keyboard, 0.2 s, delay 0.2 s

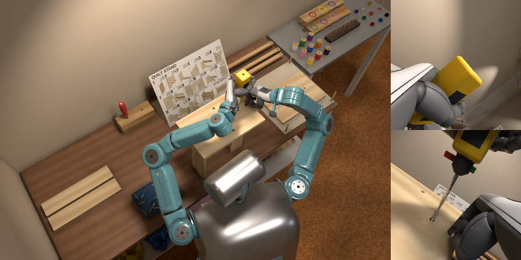R 191 1212 837, -36 93 5, -62 -27 73, 0, tips 21 44 80, 17 50 125, 6 44 74. L 192 1042 831, 89 -6 45, 45 0 -89, 0, tips 17 -39 119, 21 -51 121, 5 -42 119. Base. Camera 2397, -2 86 51, 100 2 0

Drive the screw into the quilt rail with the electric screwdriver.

L> f1
